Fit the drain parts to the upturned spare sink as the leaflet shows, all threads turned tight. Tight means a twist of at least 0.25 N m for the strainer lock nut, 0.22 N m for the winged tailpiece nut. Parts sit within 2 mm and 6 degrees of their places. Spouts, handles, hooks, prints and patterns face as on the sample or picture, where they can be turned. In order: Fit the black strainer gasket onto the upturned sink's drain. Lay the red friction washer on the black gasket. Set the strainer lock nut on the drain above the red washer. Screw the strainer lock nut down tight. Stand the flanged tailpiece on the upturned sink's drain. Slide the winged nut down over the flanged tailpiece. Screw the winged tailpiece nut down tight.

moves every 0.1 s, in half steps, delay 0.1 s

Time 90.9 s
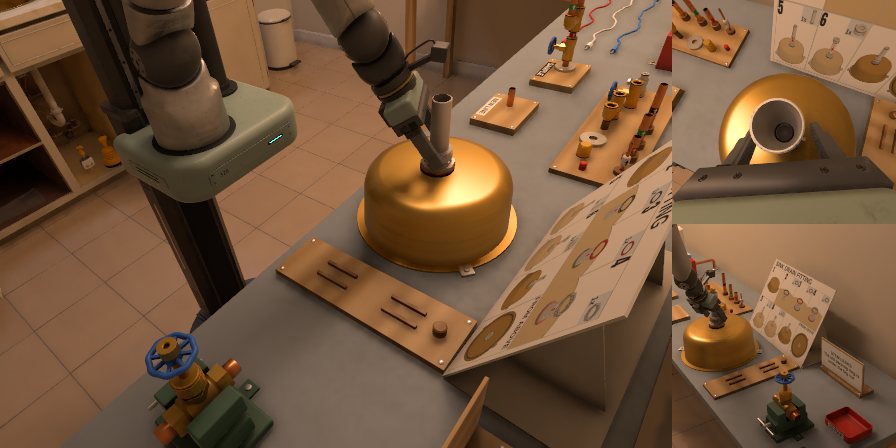C541 R537605416553585498497500400074e454481410

R500500504502384500500
R500500502502382498500
R500500500502382498500
R498500500500384500500
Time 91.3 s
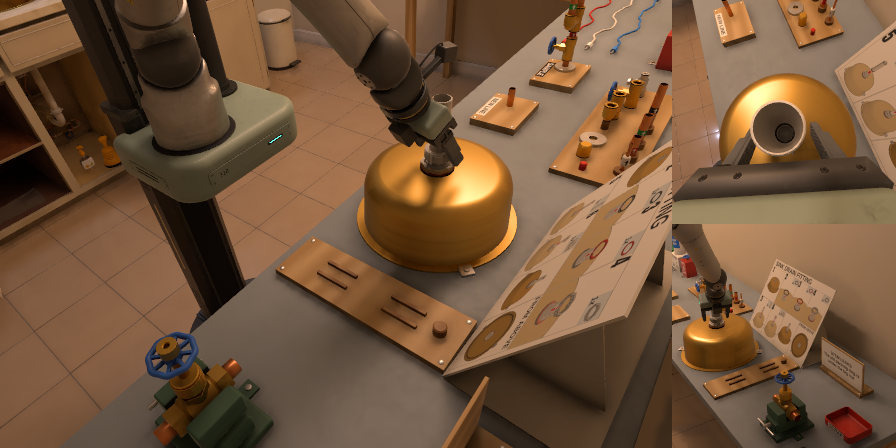C541 R537605417535585540576500435074e454492393

R496500502500384500500
R496500502500384500500
R496502502500384500500e575566488
R496502502500384502500
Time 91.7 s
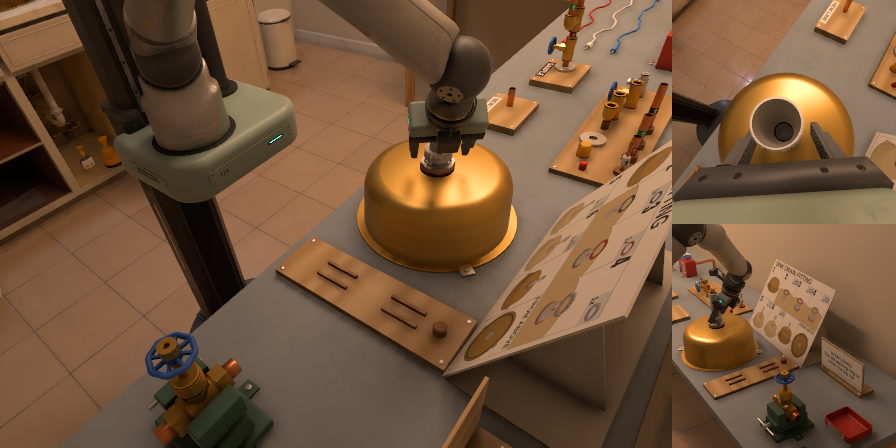C541 R536605417491585552598499518074e468505388

R496500500500384502500
R498500502500384500500e570542529
R498500502500384500500
R498500500498382500500
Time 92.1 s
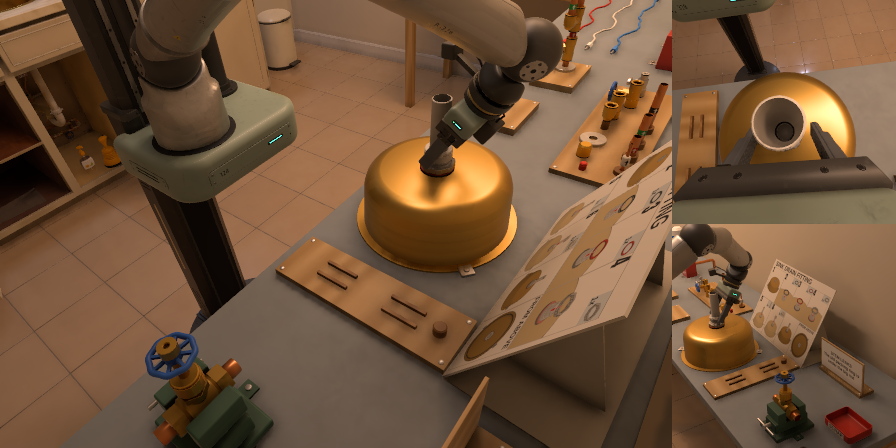C541 R535605416454585526549499587074e483515394

R498498500498382500500e535500541
R498498500500384500500
R500500498500384500500
R502500500498384500500e492468523
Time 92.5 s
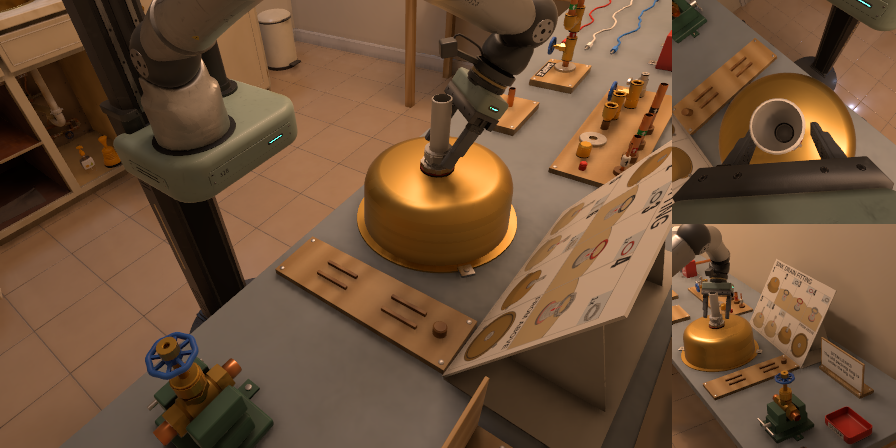C541 R535605416451585481462499593074e488512402

R502500498498384500500
R502498496500384500500e464458503
R502498498500384500500
R502500498500384500500e441454483
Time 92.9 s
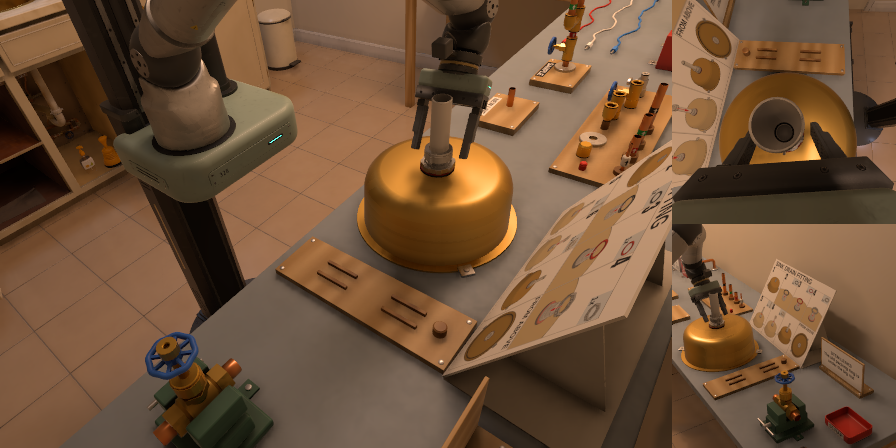C541 R536605416485585449404500529074e481503403

R502500500500384500500
R504500500500384500500e420460468
R502500502500392500500
R500500502502416500500e430480467
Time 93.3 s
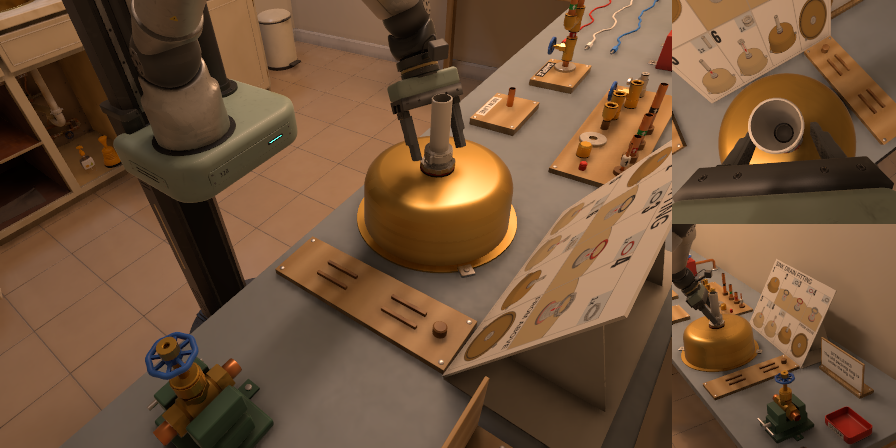C541 R536605416529585456417500444074e465495397

R500498502502442500500
R502498498500468498500
R502500498500486498476
hold
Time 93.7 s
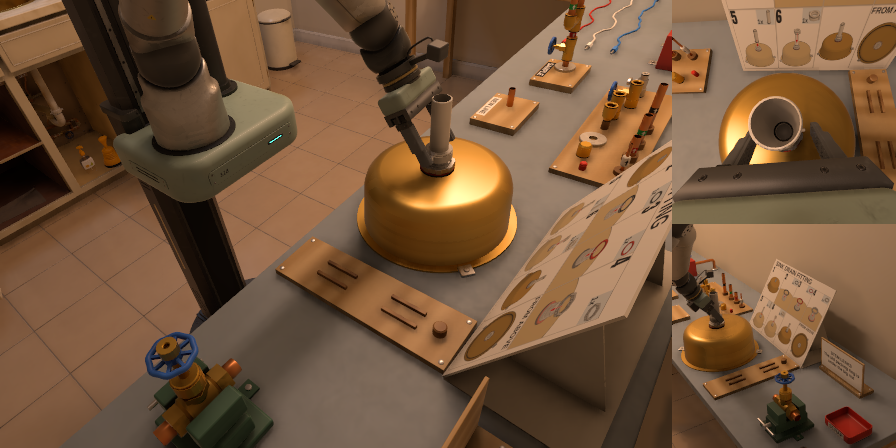C541 R536605416544585470444500417073e457493394

hold
hold
hold
hold
R500502500500524500500
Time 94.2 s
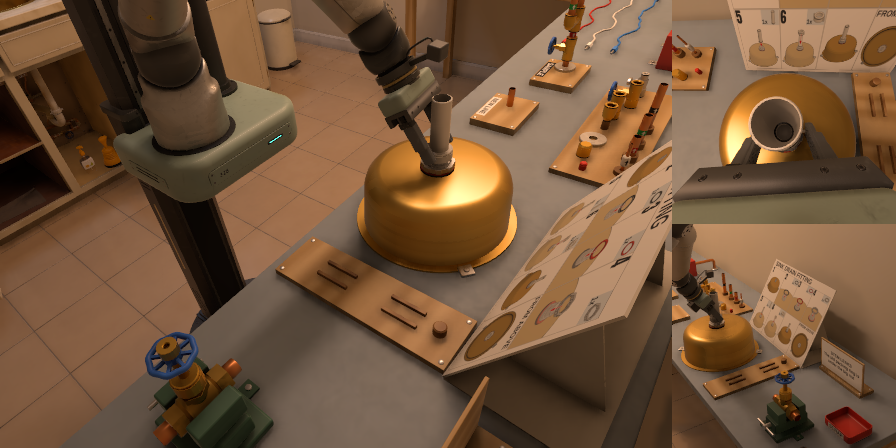C541 R536605416545585471445500416059e457493394

R500502498500550500500e541512515
R500502498500574500500
R500502498500590500500
R498502498500598500500e572532526
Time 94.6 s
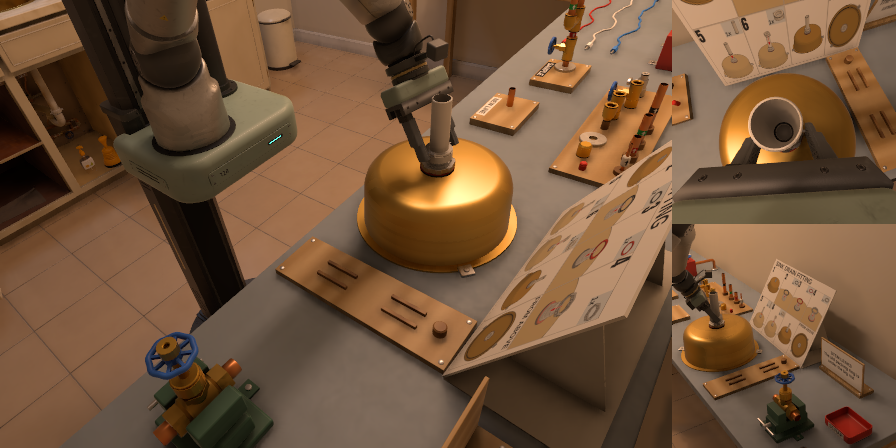C541 R536605416524585453411500455059e469496399

R498502498500600500500
R498502498500600500500
R498502500500600500500e551542510
R498502500500600500500
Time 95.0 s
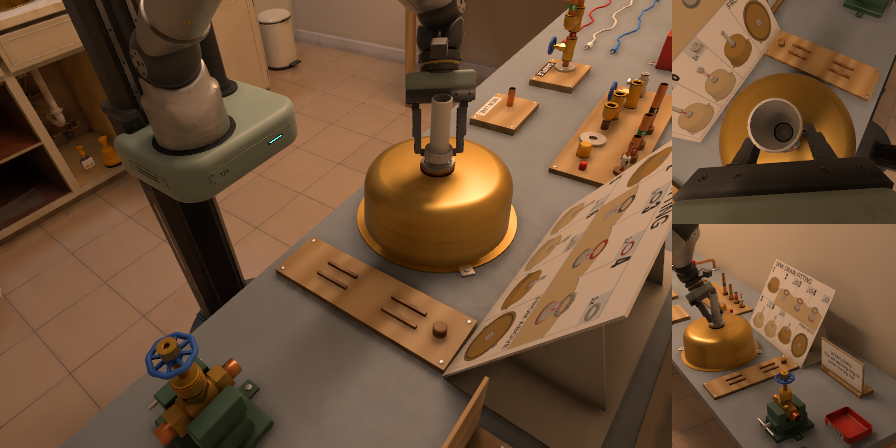C541 R536605416485585449404500529059e482505403

R498502500500600500500
R498502502500600500500e525538492
R498502502500600500500
R498502502500600500500
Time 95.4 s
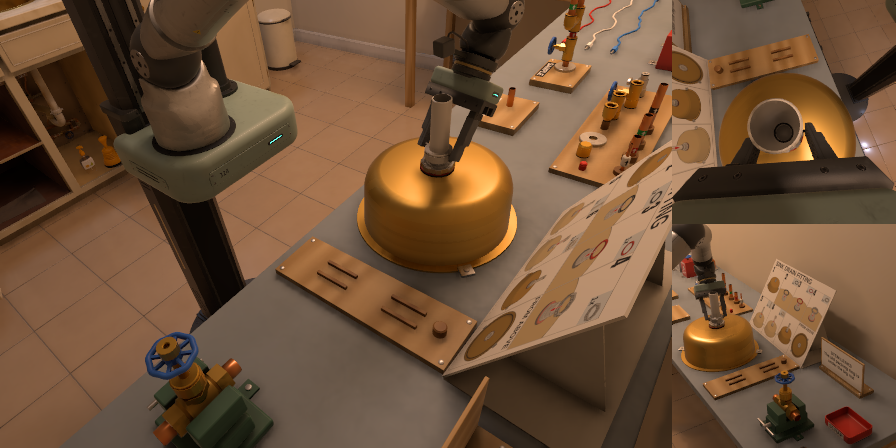C541 R535605416454585474451500587059e488512402

R500502502500600500500e496522472
R500502502500600500500
R500502502500600500500
R500502502500598500500e465496461
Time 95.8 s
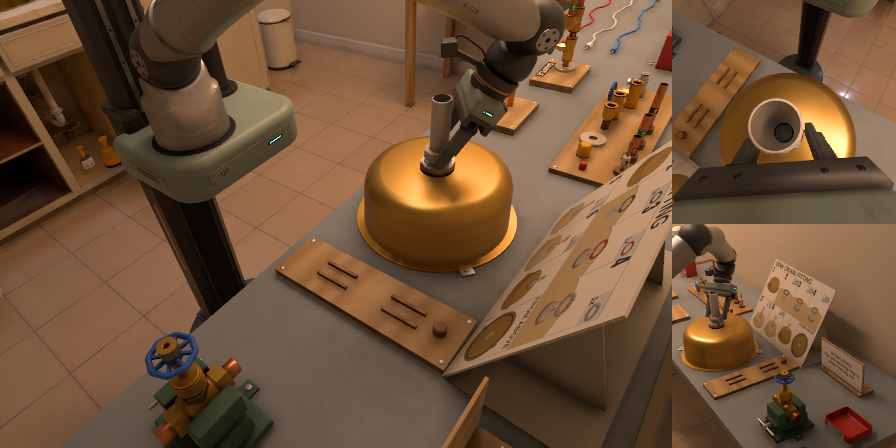C541 R535605417449585513524500597059e485515396

R502502502500600500500
R502502502500600500500
R502502502500600500500
R502502500500600500500e431460479
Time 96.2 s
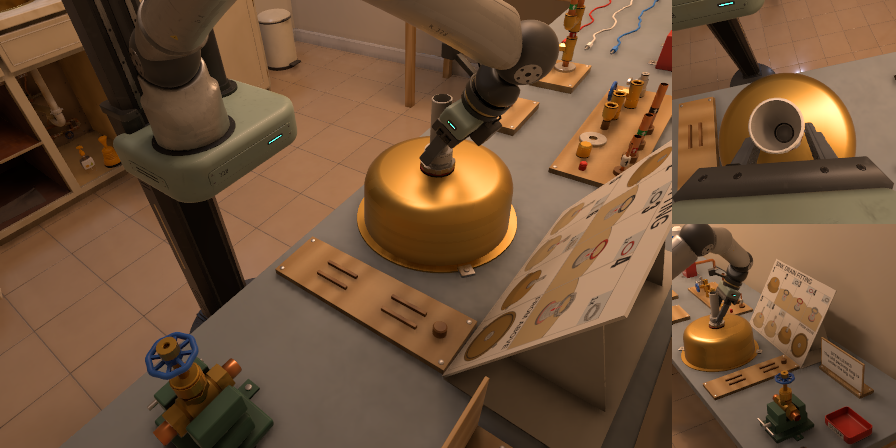C541 R535605417471585545584500554059e474509389

R504502500500600500500
R504502500500600500500
R504502500500600500500
R504500500500600500500
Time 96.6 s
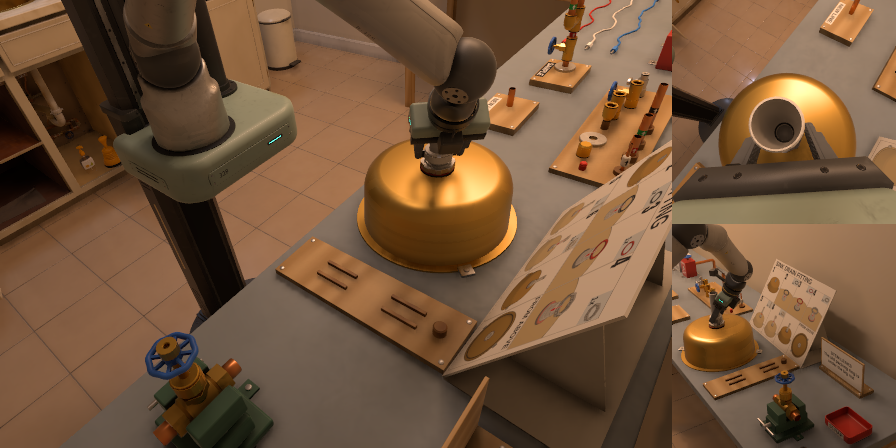C541 R536605417511585552598500480059e460498389

R504500498498598500500e451446532
R504500498498598502500
R504500498500598500500
R502500498500598500500
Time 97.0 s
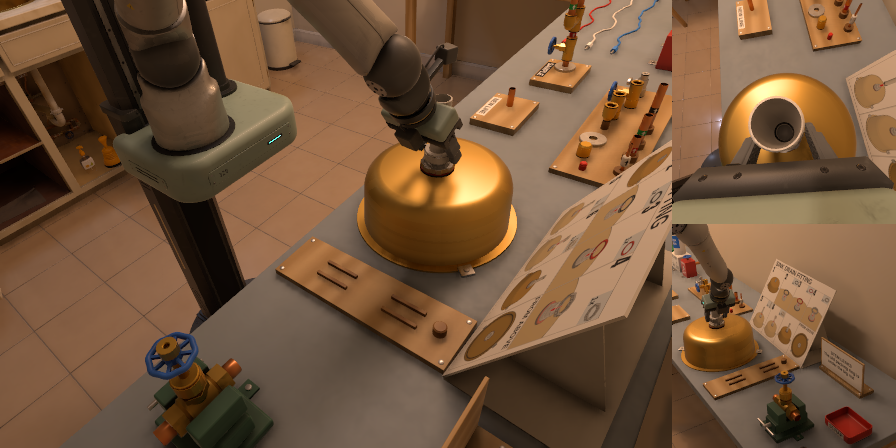C541 R536605417544585531557500418059e451488398

R502502498500598502500
R502502498500598502500
R502502498500596502500
R502502498500586500500
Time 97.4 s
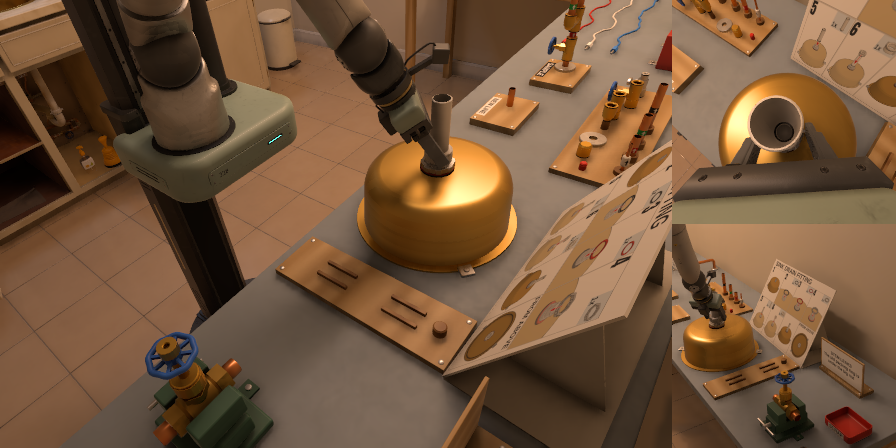C541 R537605416552585492485500401059e456480414

R500500498500572500500
R500502500500552500500e529498542
R500502500500536500500
R500502500500530502500
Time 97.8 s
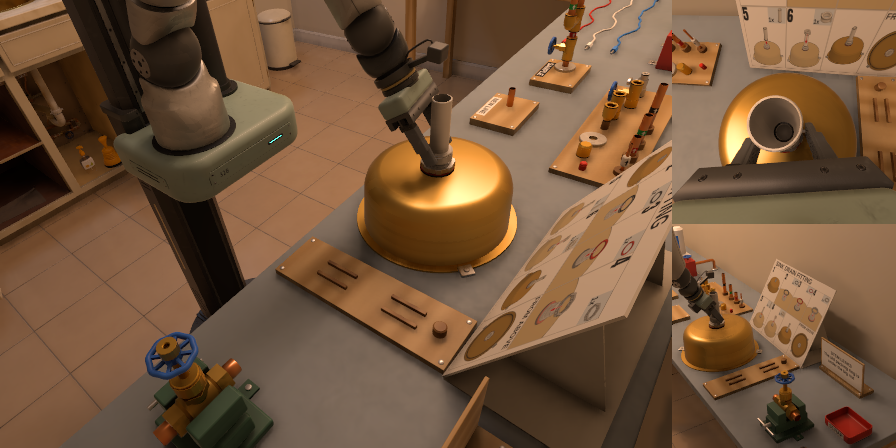C541 R536605416545585471445500416059e462480424

R500502500500526502500
R500502500500518500500
hold
hold
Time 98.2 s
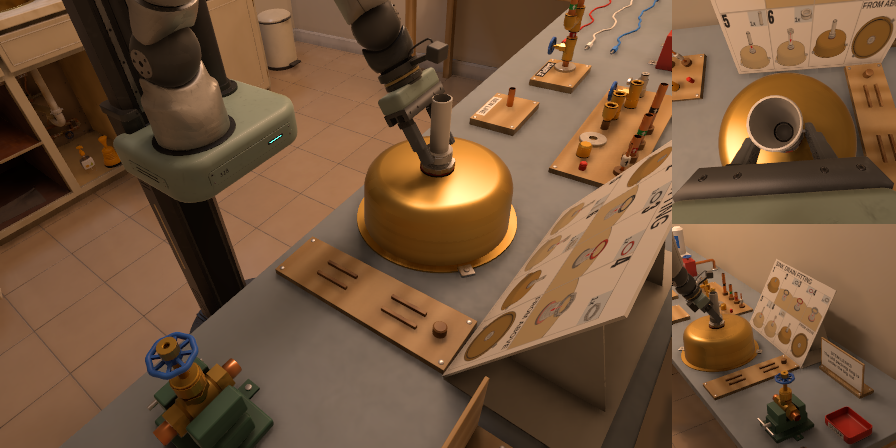C541 R536605416541585466436500423059e463480425

R500500500500500500500
hold
hold
hold
R500500500500500500517
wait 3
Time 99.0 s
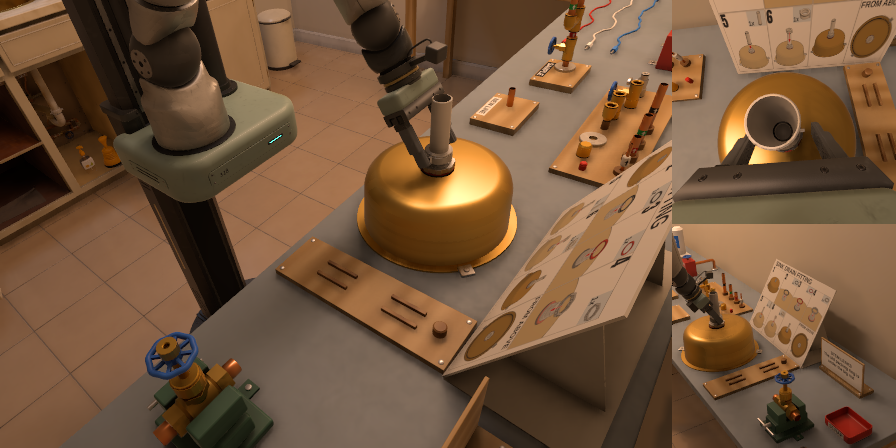C541 R536605416541585466436500423076e463480425

hold
hold
R498494504500502500500
R489484509
R479470518500502500500
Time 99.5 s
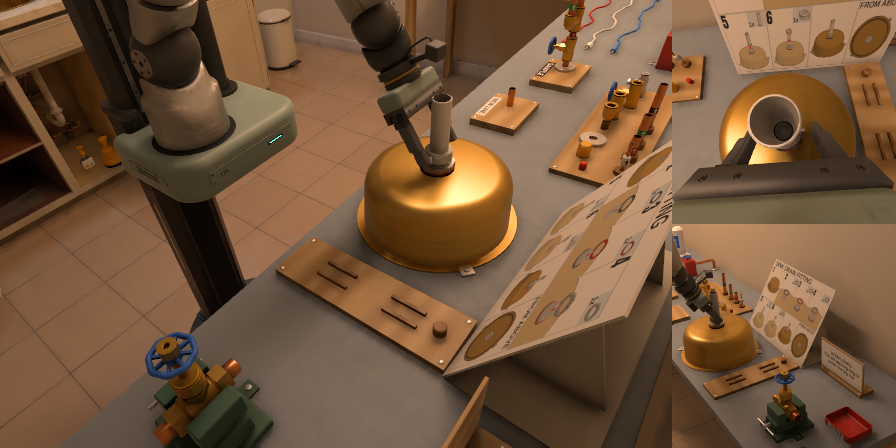C541 R535604417541585466435500424076e462479426

R470458528
R465448533
R461442535
R459440535
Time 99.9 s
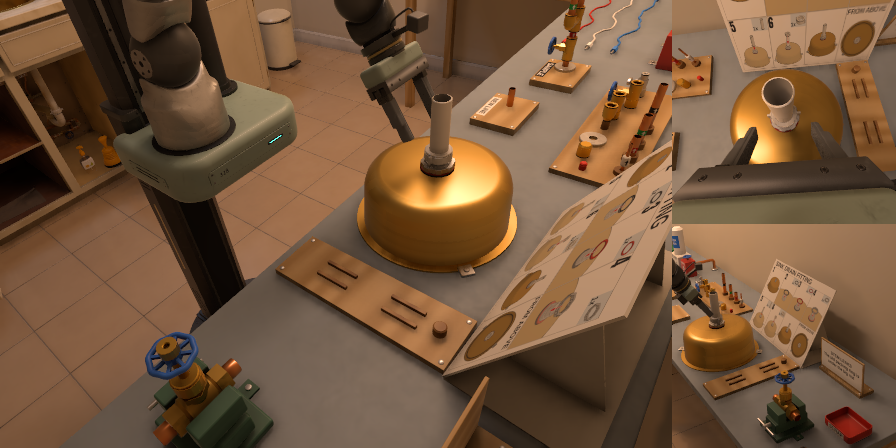C541 R528593423541584465435500424076e448472436

R459442535
R463446533
R468454530
R476466522
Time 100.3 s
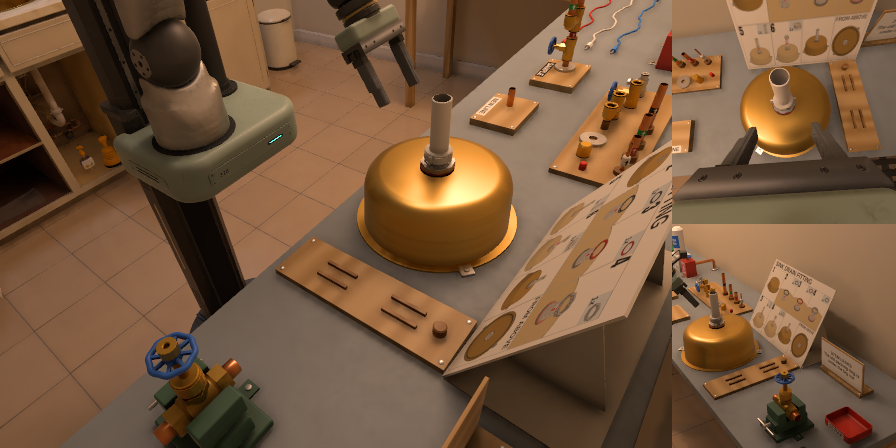C541 R519580431541584465435500424076e431468449

R487480513
R494492506
hold
hold
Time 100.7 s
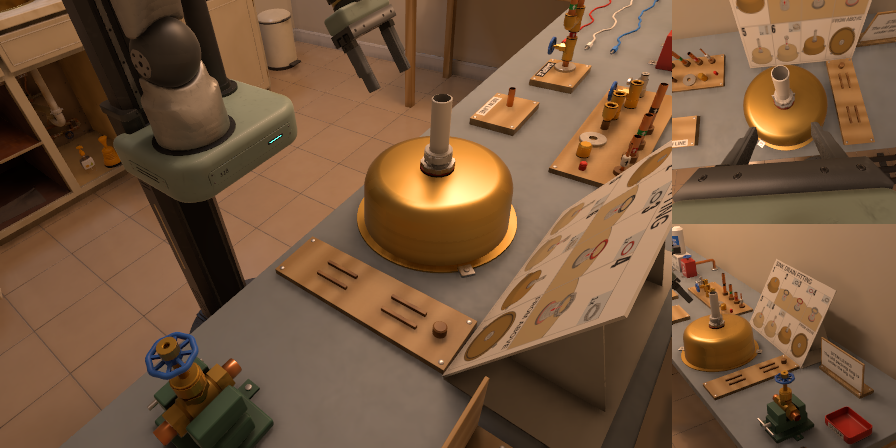C541 R517578433541585465435500424076e426467452

hold
hold
hold
hold
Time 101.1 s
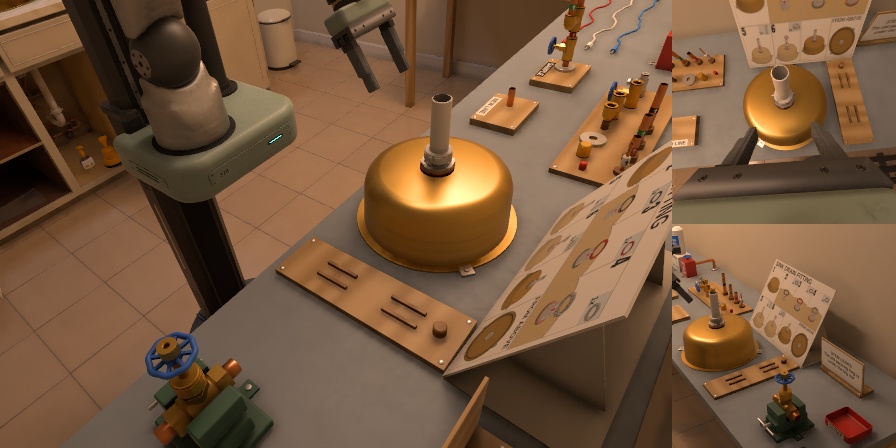C541 R517578432541585465435500424076e426467452

hold
hold
hold
hold
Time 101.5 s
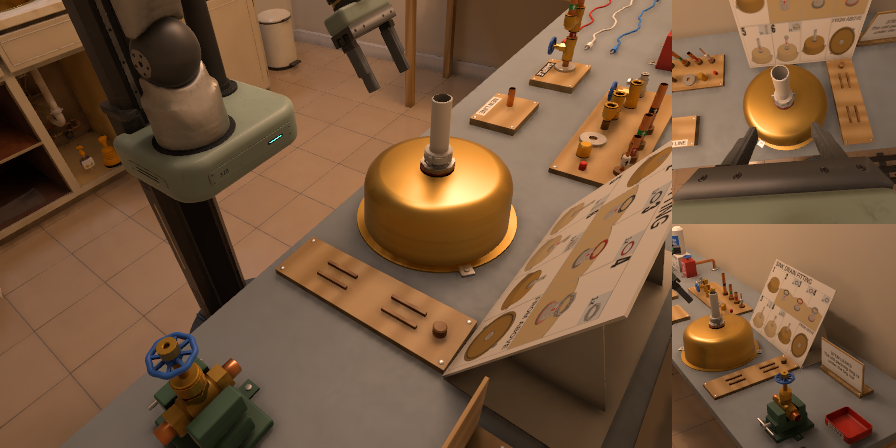C541 R517578432541585465435500424076e426467452

done
